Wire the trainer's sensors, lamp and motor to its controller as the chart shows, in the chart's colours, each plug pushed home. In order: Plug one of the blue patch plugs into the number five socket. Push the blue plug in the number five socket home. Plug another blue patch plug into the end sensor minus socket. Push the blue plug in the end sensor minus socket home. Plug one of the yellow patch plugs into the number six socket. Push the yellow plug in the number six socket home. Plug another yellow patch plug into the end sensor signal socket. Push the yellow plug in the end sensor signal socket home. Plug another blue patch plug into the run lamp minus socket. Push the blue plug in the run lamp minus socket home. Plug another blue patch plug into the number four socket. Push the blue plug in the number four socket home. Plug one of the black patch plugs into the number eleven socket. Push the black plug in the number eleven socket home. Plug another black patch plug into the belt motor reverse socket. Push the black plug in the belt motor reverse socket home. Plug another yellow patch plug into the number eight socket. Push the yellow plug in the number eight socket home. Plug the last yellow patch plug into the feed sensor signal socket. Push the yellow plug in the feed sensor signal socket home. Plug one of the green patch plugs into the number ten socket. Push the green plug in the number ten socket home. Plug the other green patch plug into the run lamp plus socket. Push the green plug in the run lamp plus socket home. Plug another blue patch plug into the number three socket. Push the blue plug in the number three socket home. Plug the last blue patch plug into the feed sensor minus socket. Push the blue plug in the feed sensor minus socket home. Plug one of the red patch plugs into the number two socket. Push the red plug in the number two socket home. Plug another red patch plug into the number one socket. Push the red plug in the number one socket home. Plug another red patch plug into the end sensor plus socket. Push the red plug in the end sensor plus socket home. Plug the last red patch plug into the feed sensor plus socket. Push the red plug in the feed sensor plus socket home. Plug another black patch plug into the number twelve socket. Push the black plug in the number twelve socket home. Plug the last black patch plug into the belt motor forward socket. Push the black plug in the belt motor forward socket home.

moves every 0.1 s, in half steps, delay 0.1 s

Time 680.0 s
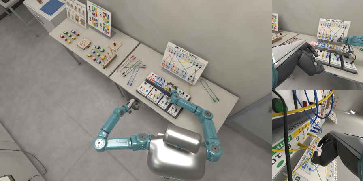C565 R551858417553552567422500563011t518529606i517566609m507544574e602829328 L469830358570571495493500400009t518470606i518436607m506456574e402783273

Rt501479517i497524517
Rt500470516i498532513
Rt500471508i501525505
Rt498480501i501514499
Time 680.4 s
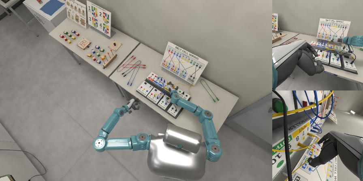C565 R551858417553552567422500563058t518499625i515599625m507544574e602829328 L469830358570571495493500400009t518470606i518436607m506456574e402783273

Rt498490498i501506498
Rt498495499i500503499
hold
R495494493t499507501i500495500
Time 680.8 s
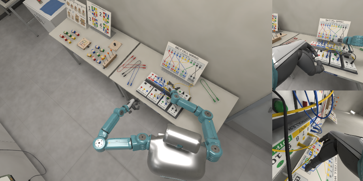C565 R551858417553552567422500563071t516488623i515604624m507544574e602829328 L469830358570571495493500400009t518470606i518436607m506456574e402783273

R484480480t500513501i500488501
R486462468497500506500t500514501i500488501
R507446461486500512500i500488500
R540440454475498521500i500488500
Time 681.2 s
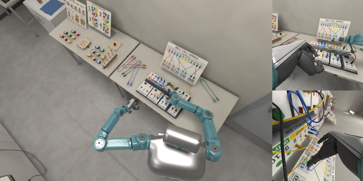C565 R549851411551557565422499563048t516504626i515590626m507544574e605827328 L469830358570571495493500400009t518470606i518436607m506456574e402783273

R569448448468496532500t500503498i500488500
R587462444461496538500t500508499i500488500e606484472
R591478442459496539500t500511500i500488500e603488462
R587490446459494537500t500512500i500488500
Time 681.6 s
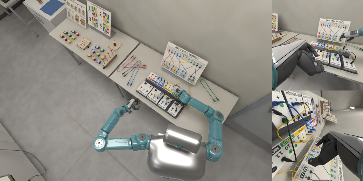C565 R565843399532582548421495561033t515511624i515574625m507544574e626824323 L469830358570571495493500400009t518470606i518436607m506456574e402783273

R580504451457492537500t500511500i500489500
R574516456455490537500t500510500i500495500
R567528460454488535500t500510500i500496500
R559542465454486531500t500510500
